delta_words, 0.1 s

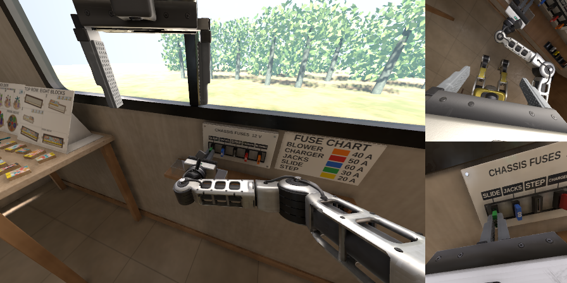R -10 336 480, 33 0 94, 94 0 -33, 8. L -73 46 203, 0 100 0, 99 0 13, 110. Base. Camera 458, 0 51 86, 100 0 0

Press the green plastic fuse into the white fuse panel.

R right 5 away 13 tipaway 0 close 8 L away 1 B500500500
